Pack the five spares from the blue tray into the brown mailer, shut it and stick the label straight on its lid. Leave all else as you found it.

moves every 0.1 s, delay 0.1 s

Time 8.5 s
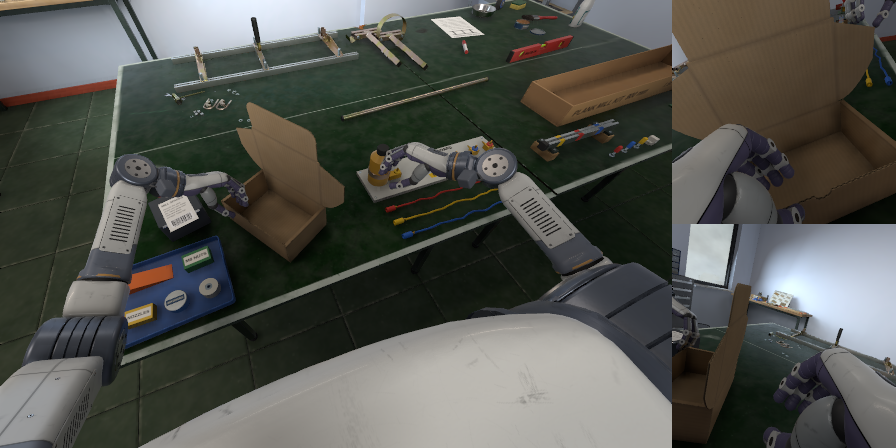C555 R533617365437578505447453570026t515526624i521567626m504567625r488568622l473570609e614606276 L436636356540590486441514420026t515474624i521433625m504433625r488432622l473430609e409606265

hold
L502511501t500498500i500503500m500503500r500502500l500502500
L502521501501500500500t500495500i500505500m500505500r500505500l500505500
L502527501m500504500
L500524501t500498500i500502500m500501500r500507500l500507500
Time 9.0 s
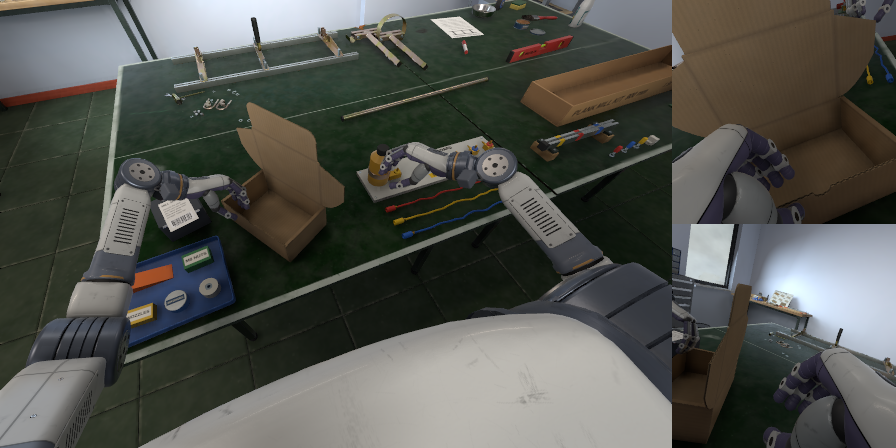C555 R533617365438578505446453570026t515526624i521567626m504567625r488568622l473570609e614606276 L437642356540590486441514420020t515471624i521436626m504436625r488435622l473433609e411608265

L500516500t501491498i500505499m500503499r500506500l500506500
L500509499t500496500i500505500m500505500r500505500l500505500
Li500505500r500505500l500505500
L501501500t499499501i500504500m500504500r500505500l500505500
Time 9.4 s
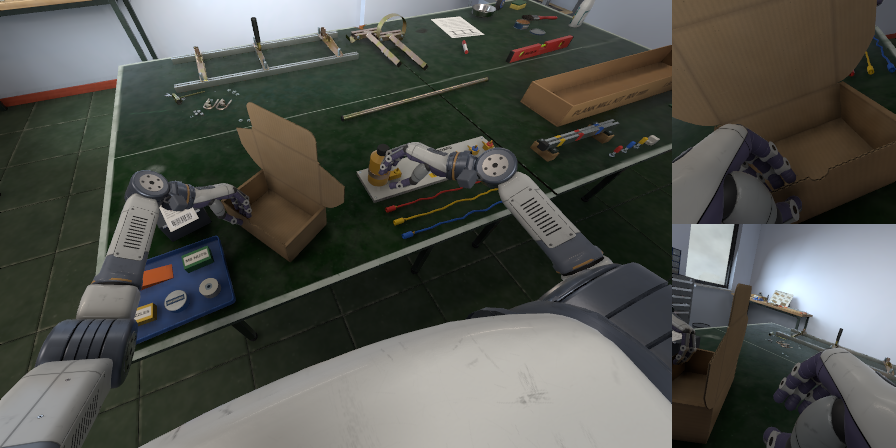C555 R533617365438578505446453570026t515526624i521567626m504567625r488568622l473570609e614606276 L437647356541590487441514420010t516465623i521440625m504439625r488441622l472439609e412608265

L503500497500497501500t499497501i500505500m500505500r500505500l500505500
L506500493500493501500t500496500i500505500m500505500r500505500l500505500
L511501487500488500500t500495500i500505500m500505500
L517500482500484499500t500496500i500504500m500504500r500500499
